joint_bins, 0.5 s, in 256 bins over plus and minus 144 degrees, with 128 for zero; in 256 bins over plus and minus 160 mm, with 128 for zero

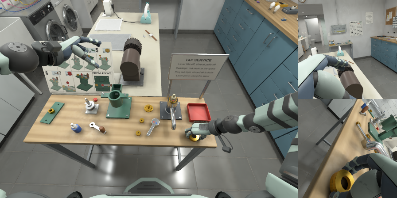R joints 125 35 -8 122 -23 -8 -105, 364 -224 13, 0 0 -100, 29 96 0, 42, tips 13 12 105, 20 66 105, 5 68 105, -8 36 47. L joints 147 69 51 118 28 -2 -14, 527 181 373, 24 -73 -64, -97 -10 -24, 81, tips 13 11 103, 20 -89 104, 5 -89 105, -8 -34 55. Torso joints 819. Base. Head 0 53. Camera 128 0 644, 60 0 -80, 0 -100 0

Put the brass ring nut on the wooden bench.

128 128 128 128 128 128 128 155 127 120 128 128 134 128 128 134 128 128 128 128 128 128 128 128 128 128 128 255 128 128 128 128 128 128 128 128 128 128 128 128 128 128 128 128 128 128
